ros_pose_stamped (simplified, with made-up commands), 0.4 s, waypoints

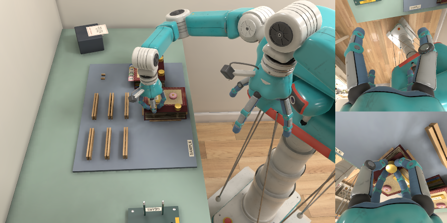R 335 -422 72, -7 10 -99, -58 -81 -4, 24, tips 0 -19 125, 19 0 123, 0 18 124, -17 0 125. L 353 -35 396, 0 0 -100, 0 -100 0, 126, tips 0 73 123, 73 0 123, 0 -73 123, -73 0 123. Base. Camera 797 151 883, -45 -48 -75, -76 65 3
right_pose: {position: {x: 0.3347, y: -0.4218, z: 0.0716}, orientation: {x: -0.951, y: 0.302, z: 0.048, w: 0.038}}
right_gripper: {position: 0.0237}
right_thumb: {thumb_x: 0.0000, thumb_y: -0.0191, thumb_z: 0.1248}
right_index: {index_x: 0.0188, index_y: 0.0000, index_z: 0.1234}
right_middle: {middle_x: 0.0000, middle_y: 0.0180, middle_z: 0.1243}
right_ring: {ring_x: -0.0168, ring_y: 0.0000, ring_z: 0.1247}
left_pose: {position: {x: 0.3526, y: -0.0354, z: 0.3962}, orientation: {x: 1.000, y: 0.000, z: -0.001, w: 0.001}}
left_gripper: {position: 0.1261}
left_thumb: {thumb_x: 0.0000, thumb_y: 0.0727, thumb_z: 0.1231}
left_index: {index_x: 0.0728, index_y: 0.0000, index_z: 0.1231}
left_middle: {middle_x: 0.0000, middle_y: -0.0728, middle_z: 0.1231}
left_ring: {ring_x: -0.0728, ring_y: 0.0000, ring_z: 0.1231}
base: {forward: 0.0000, left: 0.0000, turn_left: 0.000}

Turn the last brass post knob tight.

right_pose: {position: {x: 0.3319, y: -0.4218, z: 0.0691}, orientation: {x: -0.951, y: 0.301, z: 0.053, w: 0.038}}
right_gripper: {position: 0.0335}
right_thumb: {thumb_x: 0.0000, thumb_y: -0.0226, thumb_z: 0.1238}
right_index: {index_x: 0.0287, index_y: 0.0000, index_z: 0.1227}
right_middle: {middle_x: 0.0000, middle_y: 0.0240, middle_z: 0.1229}
right_ring: {ring_x: -0.0232, ring_y: 0.0000, ring_z: 0.1237}
left_pose: {position: {x: 0.3519, y: -0.0357, z: 0.3964}, orientation: {x: 1.000, y: 0.000, z: -0.001, w: 0.000}}
